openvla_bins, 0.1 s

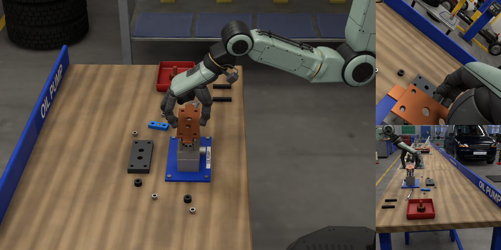R 1 -13 1657, 2 83 56, -100 -1 4, 53, tips 19 19 148, 31 91 150, 8 92 150, -13 51 67. Base. Camera 1859, -2 -83 -56

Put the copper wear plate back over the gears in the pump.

128 129 128 128 128 128 85 128 128 128 128 128 128 128 128 128 128 128 128 128 128 128
